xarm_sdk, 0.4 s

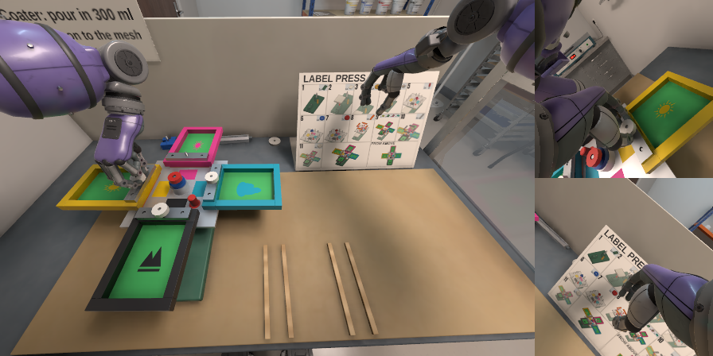R 618 -304 228, 0 0 -100, 97 25 0, 39, tips 15 20 124, 24 73 125, 6 74 125, -10 40 66. L 461 285 153, 0 -1 -100, 98 -19 0, 20, tips 14 -29 124, 24 -66 126, 6 -62 125, -10 -43 56. Base. Head -2 50. Camera 177 -4 465, 65 -3 -76, -4 -100 0
right.set_servo_cartesian([618.0, -304.3, 228.4, -180.0, -0.1, 104.7])
right.set_gripper_position(345)
right.move_thumb(14.9, 19.8, 124.1)
right.move_index(23.6, 73.4, 124.9)
right.move_middle(5.9, 74.1, 125.3)
right.move_ring(-9.7, 40.3, 65.8)
left.set_servo_cartesian([460.9, 284.5, 152.8, -179.9, 0.3, 78.8])
left.set_gripper_position(177)
left.move_thumb(14.5, -28.9, 124.1)
left.move_index(24.2, -66.0, 125.7)
left.move_middle(6.0, -61.8, 125.0)
left.move_ring(-10.0, -43.2, 55.6)
base.move(0.0, 0.0, 0.0)
head.move(-2.5, 49.7)

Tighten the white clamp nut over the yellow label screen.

right.set_servo_cartesian([617.7, -303.9, 228.7, -180.0, -0.1, 104.7])
right.set_gripper_position(348)
right.move_thumb(15.1, 19.3, 124.1)
right.move_index(23.6, 73.5, 124.9)
right.move_middle(5.9, 74.2, 125.3)
right.move_ring(-9.7, 40.3, 65.9)
left.set_servo_cartesian([460.8, 287.1, 153.5, -180.0, 0.1, 78.8])
left.set_gripper_position(207)
left.move_thumb(19.8, -26.3, 124.2)
left.move_index(23.8, -67.6, 125.7)
left.move_middle(5.7, -63.3, 125.0)
left.move_ring(-10.0, -42.6, 55.7)
base.move(0.0, -0.1, 0.0)
head.move(-2.6, 49.7)
